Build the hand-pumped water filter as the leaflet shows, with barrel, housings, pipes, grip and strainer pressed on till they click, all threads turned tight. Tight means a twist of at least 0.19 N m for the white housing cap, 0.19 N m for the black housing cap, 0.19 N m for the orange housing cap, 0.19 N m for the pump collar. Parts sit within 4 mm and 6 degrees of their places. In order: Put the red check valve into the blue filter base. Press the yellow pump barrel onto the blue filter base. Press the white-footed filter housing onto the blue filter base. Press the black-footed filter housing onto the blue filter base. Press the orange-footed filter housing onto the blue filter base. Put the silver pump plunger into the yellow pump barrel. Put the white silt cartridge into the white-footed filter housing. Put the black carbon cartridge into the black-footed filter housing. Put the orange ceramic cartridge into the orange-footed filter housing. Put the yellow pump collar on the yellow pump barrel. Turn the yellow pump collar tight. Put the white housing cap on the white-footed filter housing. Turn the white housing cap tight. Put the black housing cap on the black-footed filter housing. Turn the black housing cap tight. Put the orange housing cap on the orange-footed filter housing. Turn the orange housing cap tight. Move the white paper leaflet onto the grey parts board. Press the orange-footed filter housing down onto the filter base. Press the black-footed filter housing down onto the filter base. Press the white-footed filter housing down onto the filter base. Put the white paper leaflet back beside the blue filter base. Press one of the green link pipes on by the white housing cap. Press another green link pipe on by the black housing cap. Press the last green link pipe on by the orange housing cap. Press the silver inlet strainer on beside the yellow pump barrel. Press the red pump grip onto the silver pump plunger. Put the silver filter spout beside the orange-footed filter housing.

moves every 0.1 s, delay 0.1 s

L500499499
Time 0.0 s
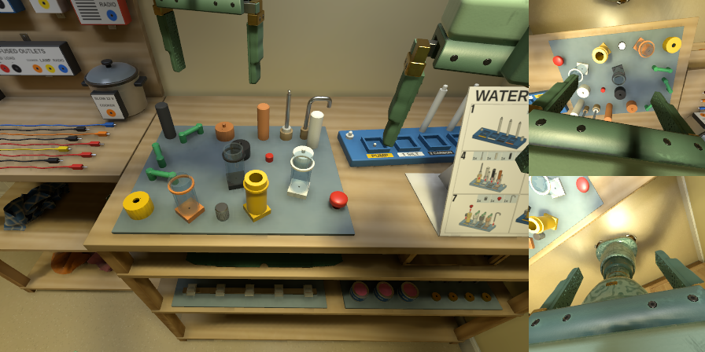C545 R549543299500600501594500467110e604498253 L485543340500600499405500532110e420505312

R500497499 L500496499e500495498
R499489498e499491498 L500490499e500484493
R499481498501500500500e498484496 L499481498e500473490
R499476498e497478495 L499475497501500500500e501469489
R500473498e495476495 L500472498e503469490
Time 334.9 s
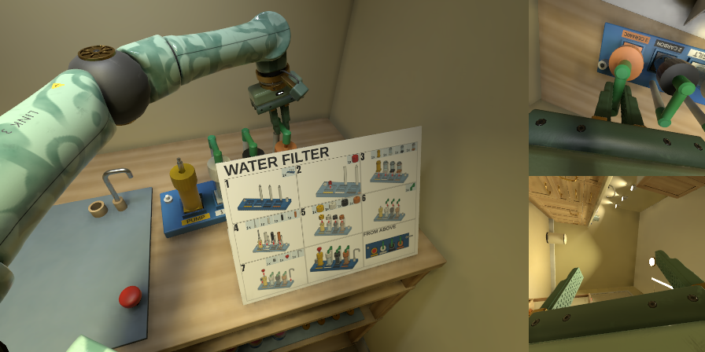C545 R529671153423472442544412484110e580617199 L514596382518598506408519464013e453540327

L500507499
L500508499
L500508499
L500508499
L500510499
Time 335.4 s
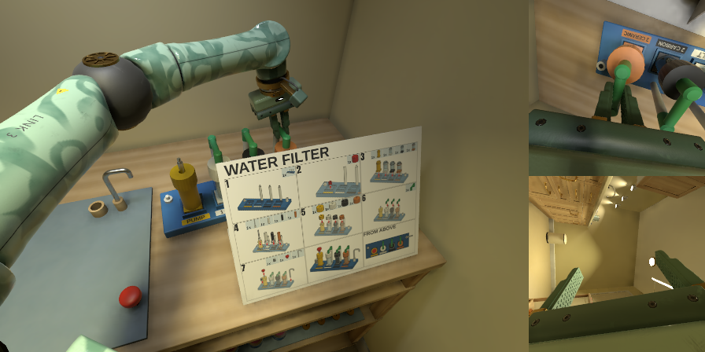C545 R529671153423472442544412484110e580617199 L514600382518598507409519464013e453542327

L500513499
L500514499
hold
hold
L500507499499500500500
L500501499500500500512
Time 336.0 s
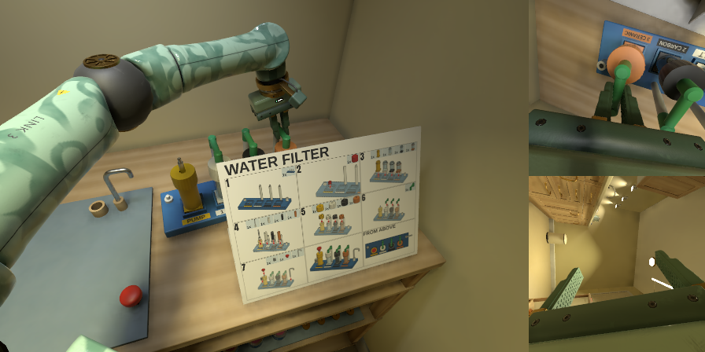C545 R529672153423472442544412484110e579617200 L514600383519598508409520464013e453542327

L500500499
L499497500
L498492499
L497485498
L495474495499501499500
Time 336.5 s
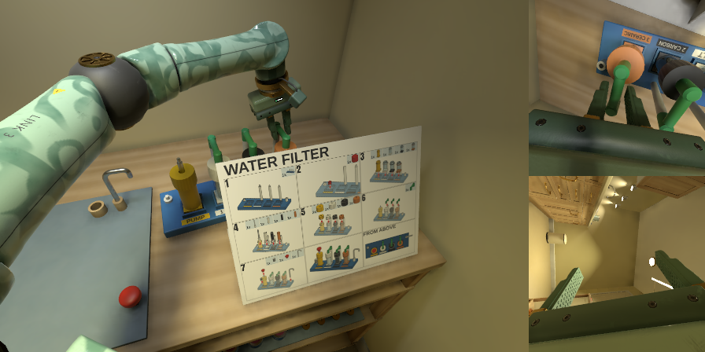C545 R529671153423472442544412484110e580616199 L513599382518598508409520464025e451542327

L490467489497503499500
L476474475493509499500e467484499
L461487460489514500521
L452496452487516500500
L452500451486517500500
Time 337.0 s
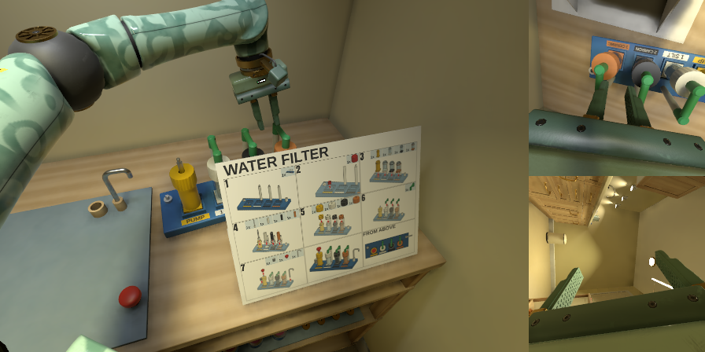C545 R529671153423472442544412484110e579616199 L500586369520598494404518477047e430535325

L452503451486517502500
L452506451487517503500
L452510452487517503500
L451514452486517504500
L451516453486516505500
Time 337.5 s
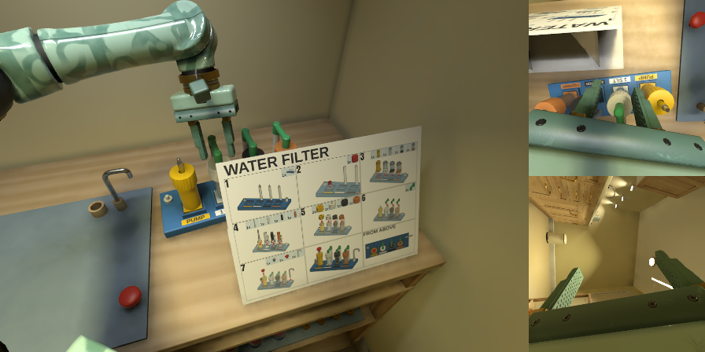C545 R529671153423472442544412484110e580617199 L474589343510594467401512504046e407537317

L452518454487516505500
L454523456488516505500
L456528458489515506500
L456531459490514506500
L456532460490514507500
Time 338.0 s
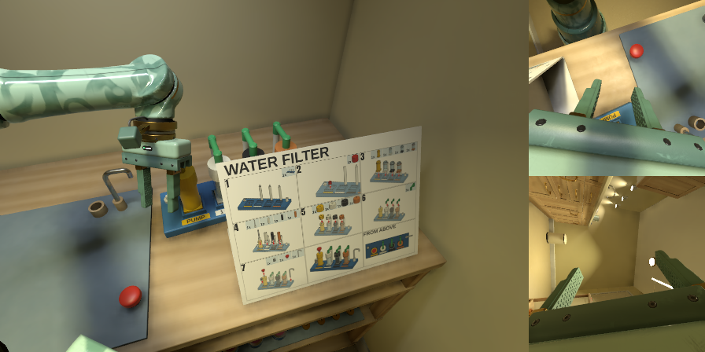C545 R529671153423472442544412484110e580616199 L451600321491586449404507528046e395541310

L456532460490515507500
L457530462491515507500
L458529463492514508500
L461527466493513507500
L468522472495510506500
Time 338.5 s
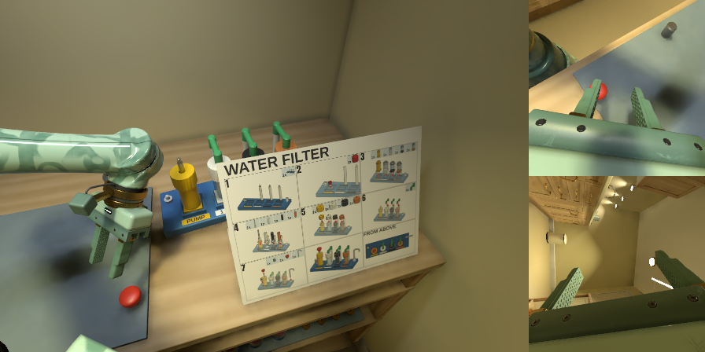C545 R529671153423472442544412484110e580616199 L425619298463572441416502554046e385549299

L477516480496507505500
L488508490498504502500
hold
hold
hold
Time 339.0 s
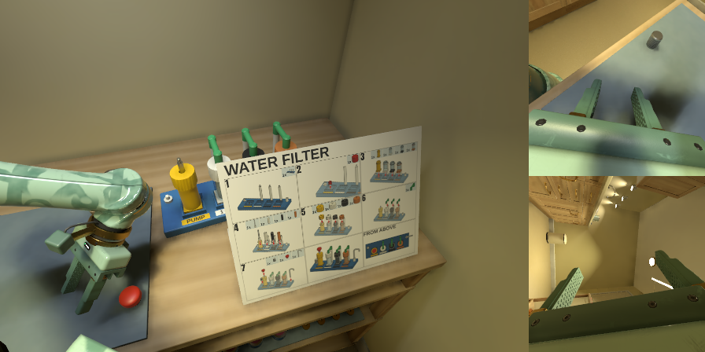C545 R529671153423472442544412484110e580616199 L416625290455567442421501562046e383551297

L500500500
hold
B497503500
B491508500
B485514500
L498500498500500500500 B480519501
B476524501
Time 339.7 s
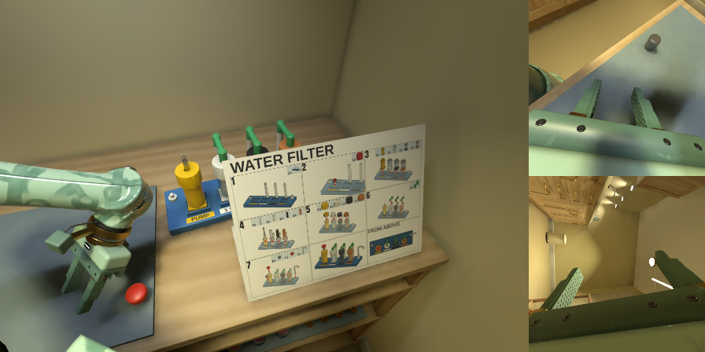C545 R529671153423472442544412485110e579616199 L416625290455567442421501562046e383551297

B473526501
B471528501
B470529501
B471528501
B473526501
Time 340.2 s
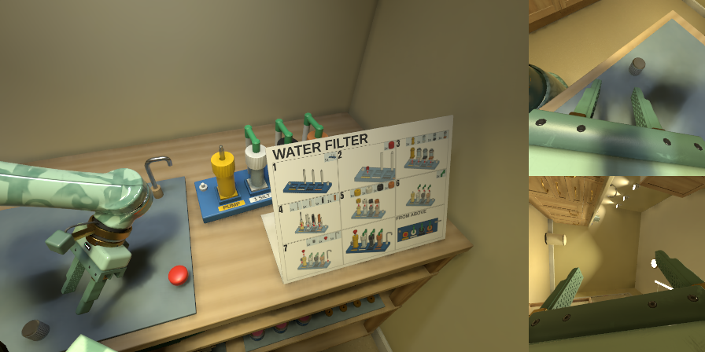C545 R529671153423472442544412484110e580617199 L416625290455567442421500562046e383551297

B476523501
B480519500
B486514500
B492508500
hold
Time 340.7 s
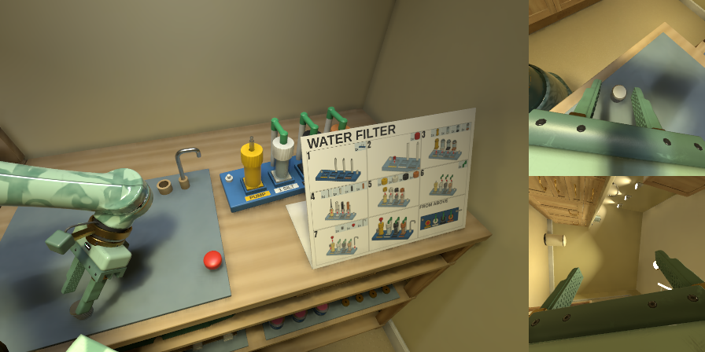C545 R529671153423472442544412484110e580617199 L416625291455567442421501562046e384551297

hold
hold
hold
hold
hold
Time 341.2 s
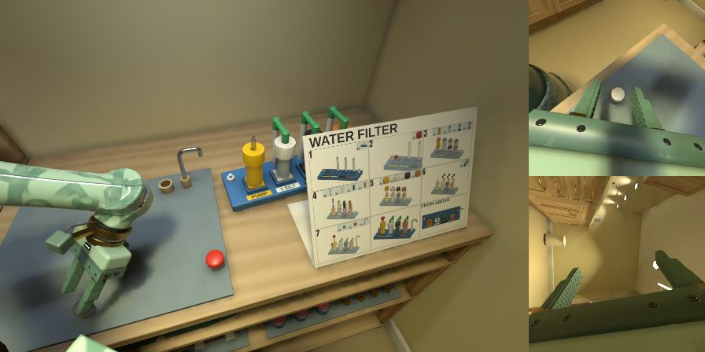C545 R529671153423472442544412484110e580616199 L416625290455567442421501562046e383551297

hold
L496508500
L492517500500501501500
L494521500
L498520500
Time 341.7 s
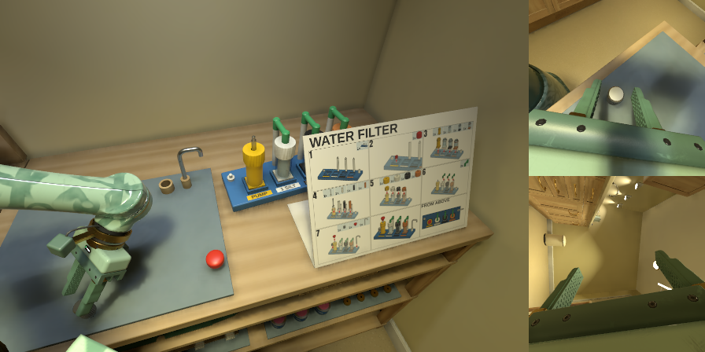C545 R529671153423472442544412484110e580617199 L414630290454567442422500562046e385554298

L500514500
L500509500
hold
L500501500
hold
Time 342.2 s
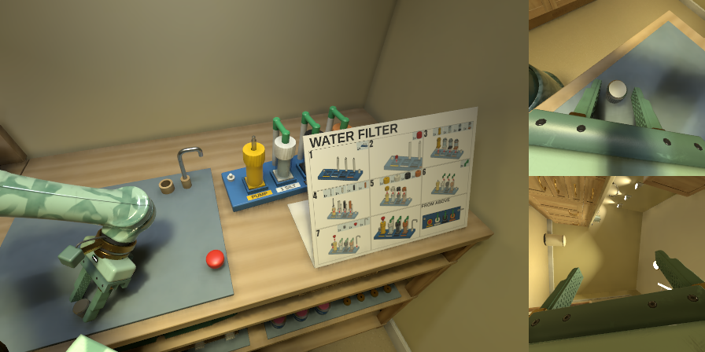C545 R529671153423472442544412484110e580616199 L414636290453567442422500562046e386556299

L500500500500500500470
hold
hold
hold
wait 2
L503488505500504500500
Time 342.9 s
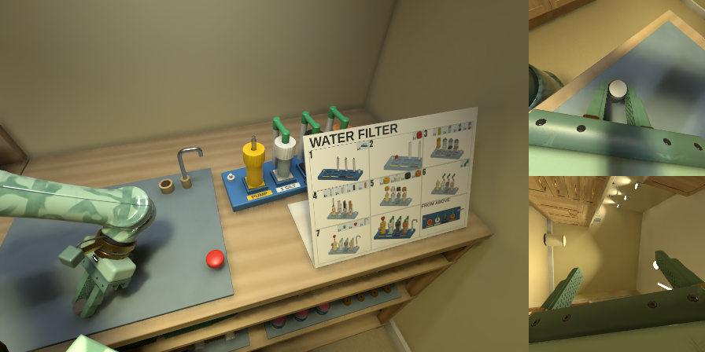C545 R529671153423472442544412484110e580616199 L414636290454567442422500562026e386556299

L508477512500510500500
L516477526500522500500
L523481540500534500500
L528483548500540501500
L531484551500542501500e543489534
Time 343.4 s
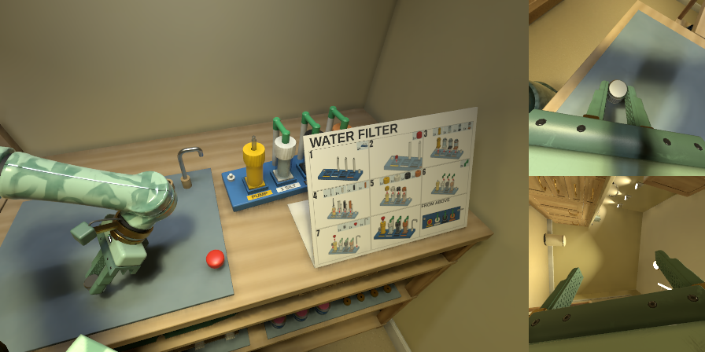C545 R529671153423472442544412484110e580617199 L420627302438567460446500584026e393554307

L532484551500542500500e541485528
L533483551500542500500e534484520
L534483551501543500500e526489513
L535483551501543500500e514497506
L536483550500542500500e503502501
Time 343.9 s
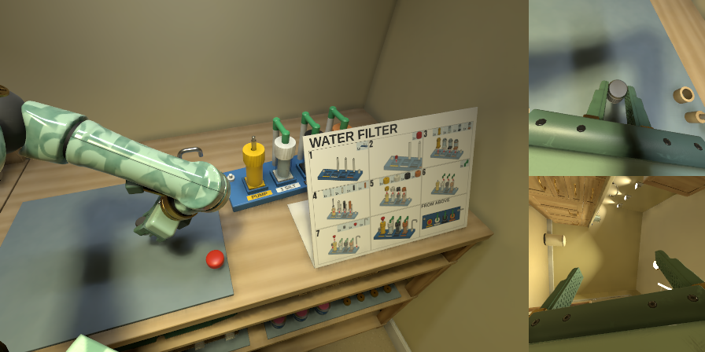C545 R529671153423472442544412485110e579617199 L440617333430567524532500595026e414547321

L538484550500542500500e492511496
L538484549500542500500e485517492
L538484548501542500500e480516489
L539483548501543499500
L539484546501543499500
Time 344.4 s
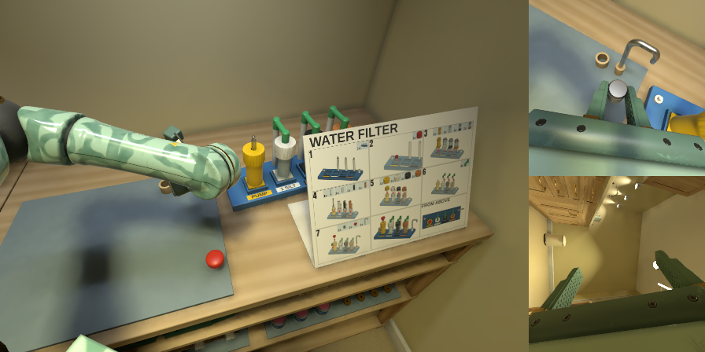C545 R529671153423472442544412484110e579616199 L462608360467568566590501543026e409552318

L539491544501542499500
L535501539501538499500
L521518523501524499500
L506532508500509499500
L500532501500502499500
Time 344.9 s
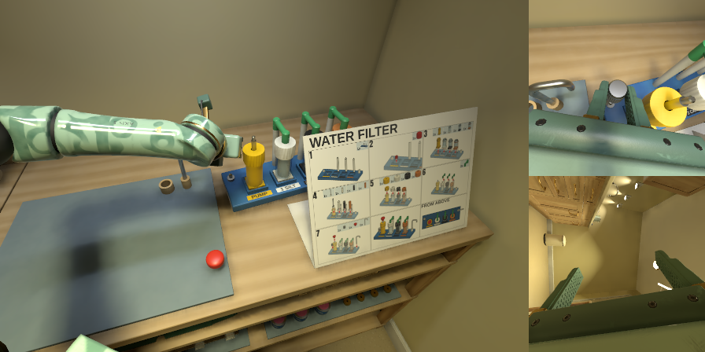C545 R529671153423472442544412485110e579617199 L479608378511567574599501485026e406552316

L498523499
L498512499
hold
hold
hold
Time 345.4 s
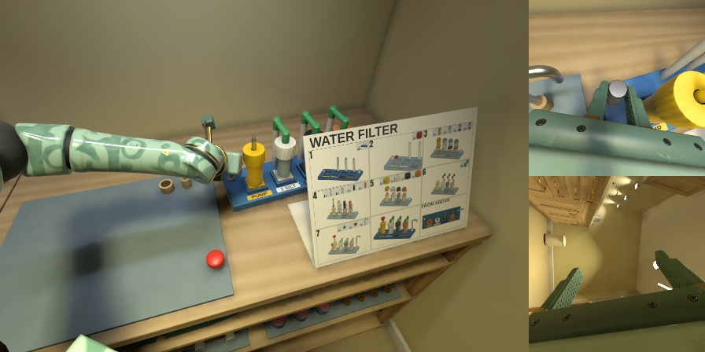C545 R529671153423472442544412484110e579617199 L479619379513567573599500483026e407557316

L500509500499500500500
L501516501498500499500
L500515501
L500510500
L500508499
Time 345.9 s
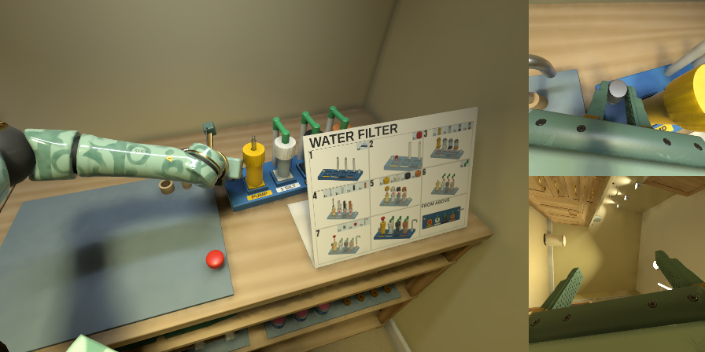C545 R529671153423472442544412484110e579617199 L479625379513568572599499483026e408559316

L500506499
L500507500
L500509499
L501510500
L501507500
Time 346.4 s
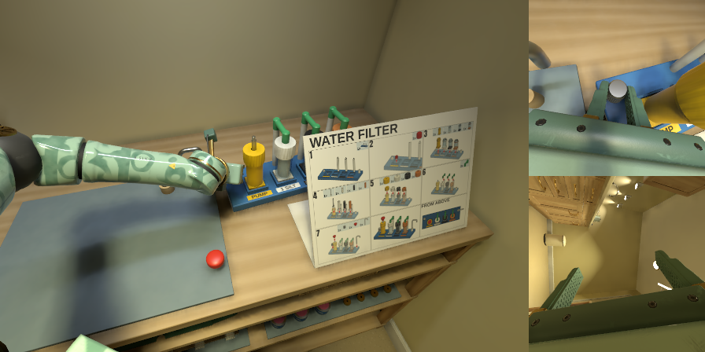C545 R529671153423472442544412484110e579617199 L479629379513568572599499483026e409561316

L501510499
L501513499
L501513500
hold
hold
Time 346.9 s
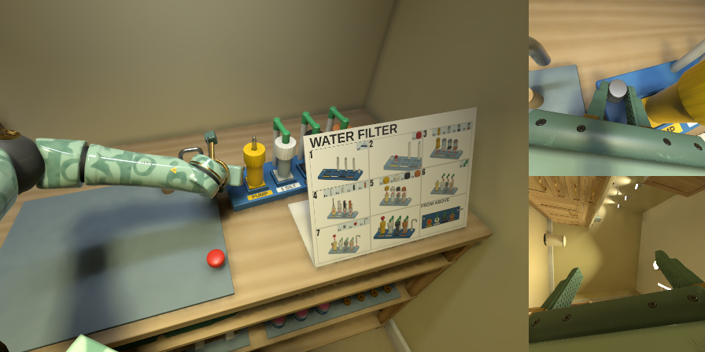C545 R529672153423472442544412484110e579617200 L479629380513566574599499484026e410563317

L501506500499500500500
L500501499500500500512
L500500499
hold
L500498500
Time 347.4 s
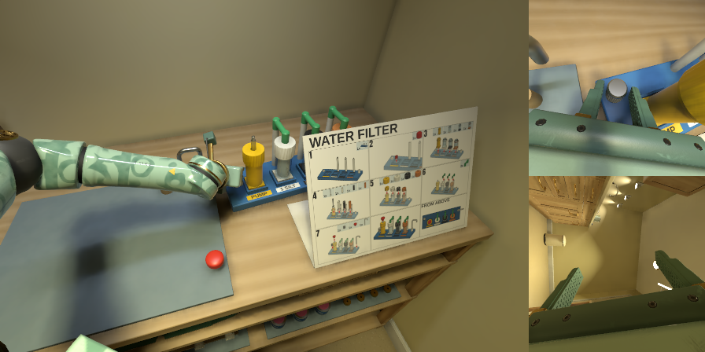C545 R529671153423472442544412484110e579617199 L479629379513566574599499484038e409563315

L500498500
L500493500
L500485500
L500472500e495483502
L500458500
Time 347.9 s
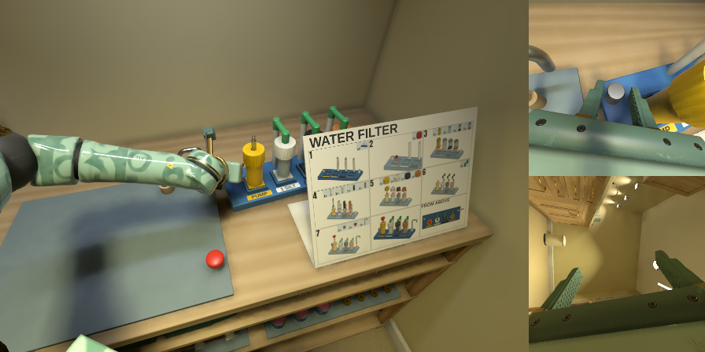C545 R529671153423472442544412485110e579617199 L479622379513566574599499483038e408559316

L499446500
L500442496498500500500
L499453479492499501500
L498472461484498503520
L497501448479498504500
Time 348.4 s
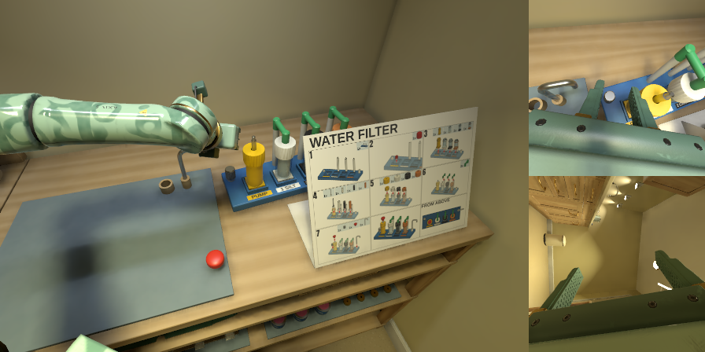C545 R529671153423472442544412484110e579617199 L478598373512572568599499484039e403548315

L497525441476498504500
L496536439475498503500e502500501
L496538438475498503500
L497537437475498504500
L497535438476498504500
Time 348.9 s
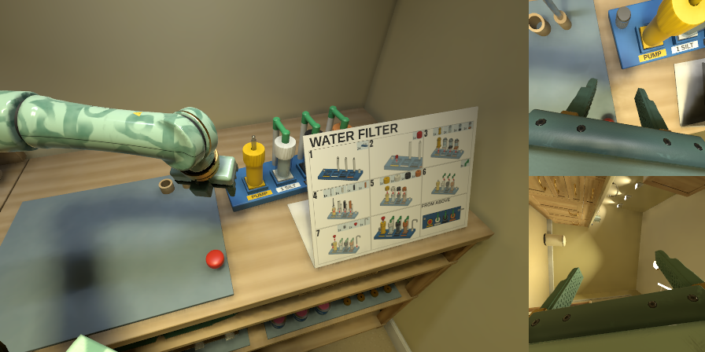C545 R529671153423472442544412484110e580616199 L476614337504596527599500488058e403546315

L497532447479498502500
L497528458483498502500
L498523472488499501500
L499518484493499500500
L499511493
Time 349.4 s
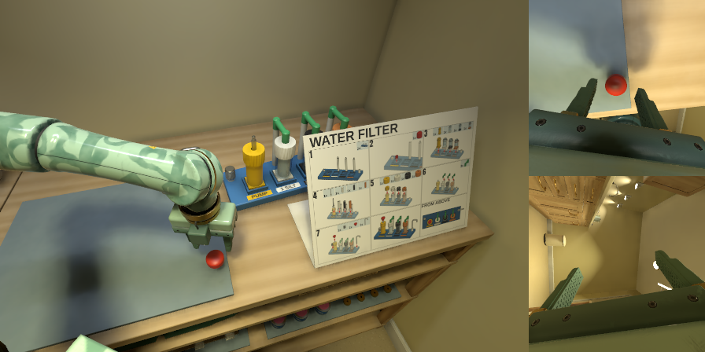C545 R529671153423472442544412484110e580616199 L475627318500600501600500491058e404551315

hold
L500500499
hold
L500500500
L502504498
L503510496500500501500
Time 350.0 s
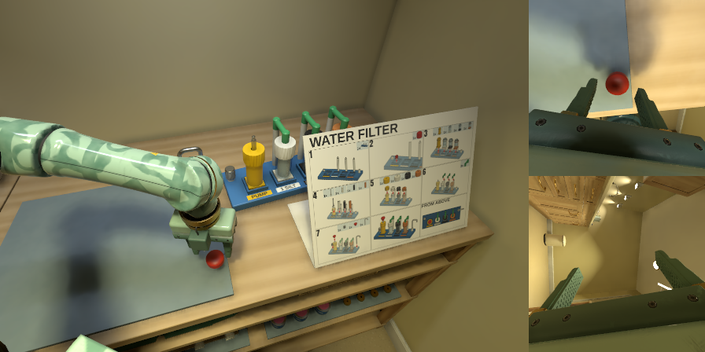C545 R529671153423472442544412484110e580616199 L475629316500600500600500491058e405553315

L502515497
L500517499
L499514500
L500508500
L500503500
